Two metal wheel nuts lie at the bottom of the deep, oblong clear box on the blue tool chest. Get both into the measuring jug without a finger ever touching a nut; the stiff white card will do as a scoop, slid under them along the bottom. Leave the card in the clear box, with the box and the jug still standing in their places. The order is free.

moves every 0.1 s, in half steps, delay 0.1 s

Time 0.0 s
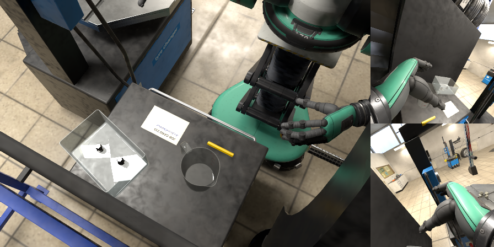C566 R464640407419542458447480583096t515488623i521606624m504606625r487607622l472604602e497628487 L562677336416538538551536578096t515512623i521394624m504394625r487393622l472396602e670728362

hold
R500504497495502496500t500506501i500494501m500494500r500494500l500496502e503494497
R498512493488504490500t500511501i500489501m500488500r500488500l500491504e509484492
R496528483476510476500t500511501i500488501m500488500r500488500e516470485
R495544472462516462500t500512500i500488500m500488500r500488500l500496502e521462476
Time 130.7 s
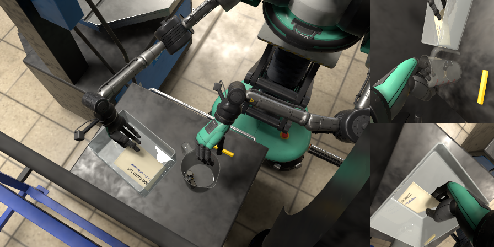C566 R451745337571551451457586527021t515529625i521565625m504565626r488562621l473566609e485703417 L515731327522586454592497538033t516476624i521425625m503430625r488433621l472429609e609696334

hold
Rr500501500
hold
R500498500502500501500 L499496502
R499496502503500505500 L499490502e497490497
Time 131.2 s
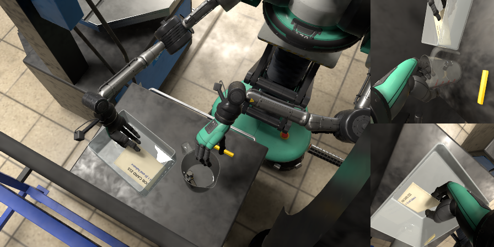C566 R451745337571551451457586527022t515528625i521565625m504566626r487565621l472567609e485703417 L515731327522586454592497538036t515479624i521428625m504428626r488428621l472426609e609696334

R495494506508500512500e493496508 L499478502e497484495
R489494509516500519500e492492506 L500466503
R487492510520500525500 L500454503
R488490511523500528500 L502450504
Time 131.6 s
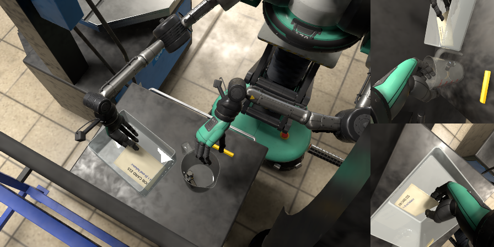C566 R449744338565561455449579534022t515528625i521565625m504566626r487566621l472567609e484702418 L514726328522586454592497538036t515479624i521428625m504428626r488428621l472426609e608694333

R488488511523500528500 L510450503500502500500
R488490511523500528500 L525452505500504500500
R489490509523498528500 L544458507500508500500
R491484508523498525500 L563460507500512500500
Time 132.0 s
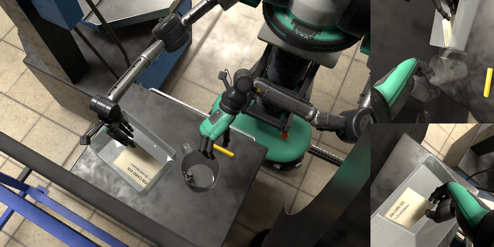C566 R446743341550580467435560546022t515528625i521565625m504566626r487566621l472567609e484700417 L518716329520586454593497536036t515479624i521428625m504428626r488428621l472426609e609691332

R492466506517500520500 L576462507500514500500
R493442505509500511500 L581462507500514500500e573490476
R497428503505496507500i500501500r500501500l500501500 L580464508501514498500
R506430500499488507500 L579464510500516497500
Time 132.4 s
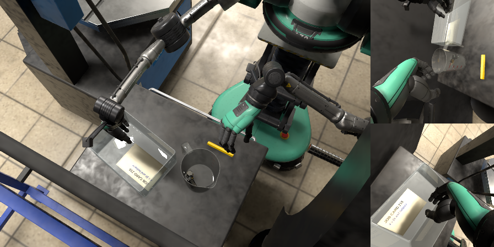C566 R444735342541588476428547551022t515528625i521565625m504566626r487566621l472567609e484697415 L533708330515586452596498526036t515479624i521428625m504428626r488428621l472426609e622689327

R514446499498478511500t500498500i500502500m500501500r500502500l500502500 L577466508500516497500
R521460497496466517500 L573468507501514498500
R530476496495456522500t500497500i500502500m500503500r500502500l500502500 L561474505501510498500
R532484496495450525500 L543480505500508500500
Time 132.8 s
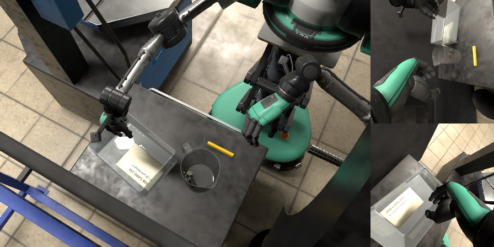C566 R447725342535592482415539535025t515527625i521567625m504567626r487568621l472569609e482695418 L548701331510586450599497516036t515479624i521428625m504428626r488428621l472426609e637688324

R532488496495448525500t500498500i500502500m500503500r500502500l500503500 L523488504
R535488496495446525500l500502500e485506545
R535492496495446525500t500498500i500502500m500502500r500502500l500502500
R538494496493448526500
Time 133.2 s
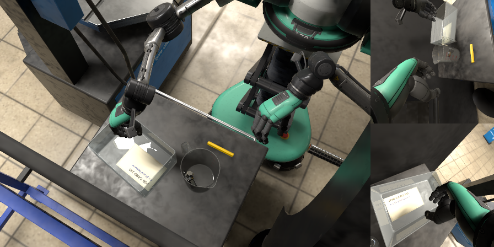C566 R454722342522597490402522499030t515525625i521569625m504570626r487570621l472572609e479698427 L553699332509586450599498513036t515479624i521428625m504428626r488428621l472426609e643687324

R541498495493448526500t500498500i500502500r500502500l500502500
R545502497493448526500
R547508498493448526500
R549514498493448526500
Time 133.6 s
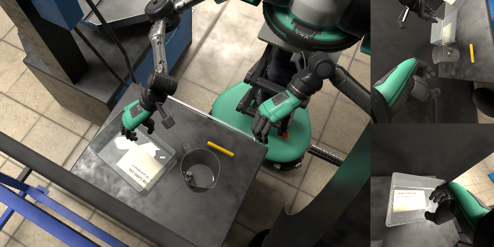C566 R463723341503599490409499458033t515523625i521571625m504571626r487572621l472574609e477699438 L552699332509586450599497513036t515479624i521428625m504428626r488428621l472426609e643687324

R549516498496448526500
R548516496495450525500
R541516498496458520500
R530512499497472513500
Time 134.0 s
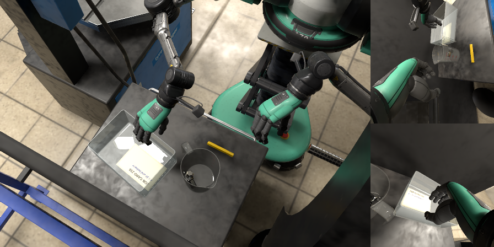C566 R472726340490599486429483432033t515523625i521571625m504571626r487572621l472574609e476700445 L552699332509586450599497513036t515479624i521428625m504428626r488428621l472426609e643687324

R516506500498484506500
R506502500
R500500500500498500500
hold
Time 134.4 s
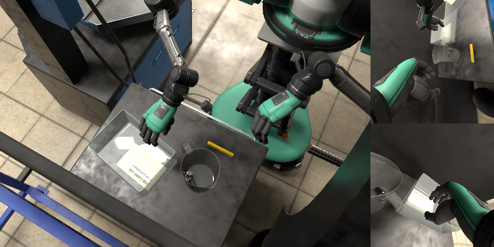C566 R475727340487598484437479425033t515523625i521571625m504571626r487572621l472574609e476700449 L552699332509586450599497513036t515479624i521428625m504428626r488428621l472426609e643687324

hold
R500506500t500504500i500499500m500499500r500498500l500498500e497494500
R500514500t501508498i500497499m500498499
R499528502t500501500i500498500m500499500
R500540503
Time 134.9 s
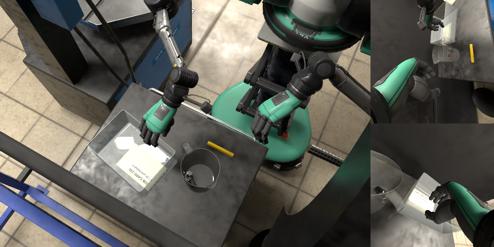C566 R475729340487598484437479425027t516528624i521569625m504570625r487570621l472572609e476699449 L552699332509586450599497513036t515479624i521428625m504428626r488428621l472426609e643687324

R500540503
R500534500t500502500i500498500m500497500r500498500l500497500
R500524500t500504499i500499500m500498499r500496500l500496500
R502516501t501516496i500493499m501495499
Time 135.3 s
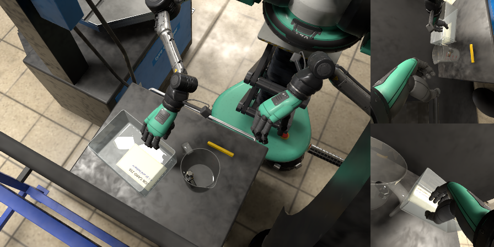C566 R475737340487598484437480425027t515526624i521568625m504568625r487569621l472571609e477701450 L552699332509586450599497513036t515479624i521428625m504428626r488428621l472426609e643687324

Rt500501500i500499500m501500500
R500502500t501509498i500495499m500497500
Rt499494502i500501501m500500501
Rt500505498i500496499m500498499r500495500l500495500
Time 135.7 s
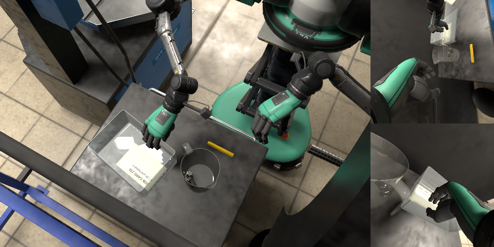C566 R475739340487598484437480425015t516535623i521564625m504565625r487566621l472568609e477702450 L552699332509586450599497513036t515479624i521428625m504428626r488428621l472426609e643687324

Rt502519493i500488497m500494498r500494500l500494500
Rt504535483i499480493m500489496
Rt504532483i499483493m500490497
Rt503525486i499481492m500492497r500497500l500497500
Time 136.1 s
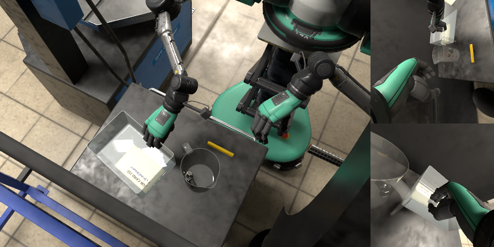C566 R475739340487598484437480425000t516547619i520558624m504559623r487560621l472562609e477702450 L552699332509586450599497513036t515479624i521428625m504428626r488428621l472426609e643687324

Rt504524486i500480491m501492497r500497500l500497500
Rt504525486i501479491m501491497r501493498l500496500
Rt505526484i502478490m501490496l501497499
Rt505527484l501497499
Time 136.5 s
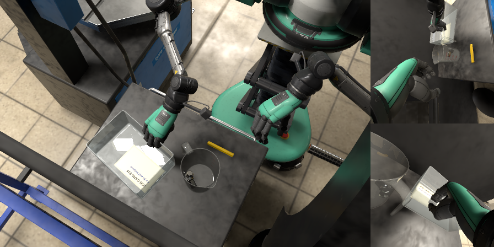C566 R475739340487598484437480425000t516546620i519558624m505558624r488557621l472559609e477702450 L552699332509586450599497513036t515479624i521428625m504428626r488428621l472426609e643687324

hold
hold
R492498501
R483498501t503528483i499477489m500490496r500497499
R467498501
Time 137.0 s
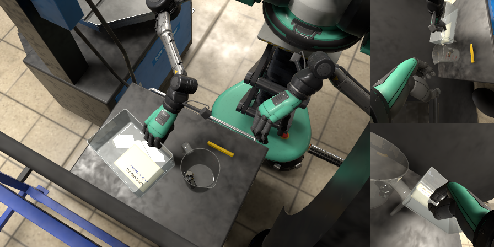C566 R474739340487598484437480425000t517546620i521558624m505557624r488557621l473558609e477702450 L552699332509586450599497513036t515479624i521428625m504428626r488428621l472426609e643687324

R453500502
R443500501
R442500503
R445500503
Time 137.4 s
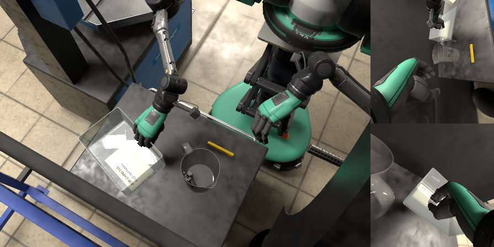C566 R465738340487598484437480425000t517546620i519558624m505557624r488556621l473557609e476700452 L552699332509586450599497513036t515479624i521428625m504428626r488428621l472426609e643687324

R448500503
R459500502
R473500501
R489500501
